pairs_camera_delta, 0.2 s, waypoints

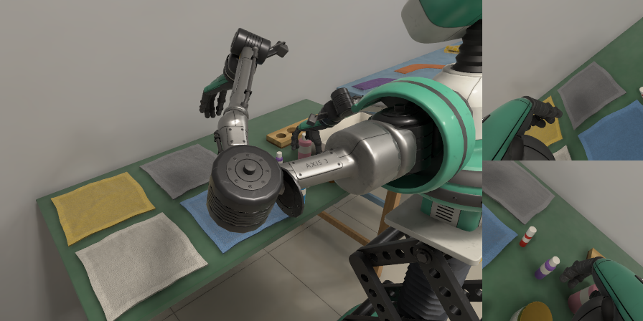R 211 -29 1115, 4 85 53, -61 -40 68, 84, tips 15 -3 124, 24 96 125, 7 96 125, -10 40 66, -21 39 60. L -27 -102 856, 4 85 52, 62 39 -68, 96, tips 15 12 123, 21 -106 124, 4 -106 125, -13 -107 122, -28 -104 102. Base. Camera 694, -4 -85 -53

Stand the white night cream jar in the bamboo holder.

R: position x=+0 y=+6 z=+3 rotation rx=+0.0 ry=-0.1 rz=+0.1 grip=-2 thumb thumb_x=+0 thumb_y=+2 thumb_z=+0 index index_x=+0 index_y=-2 index_z=+0 middle middle_x=+0 middle_y=-3 middle_z=+0 ring ring_x=+0 ring_y=+0 ring_z=+0 little little_x=+0 little_y=+0 little_z=+0 | L: position x=+0 y=+0 z=+0 rotation rx=+0.1 ry=+0.1 rz=-0.3 | base forward=+0 left=+0 turn_left=+0.0
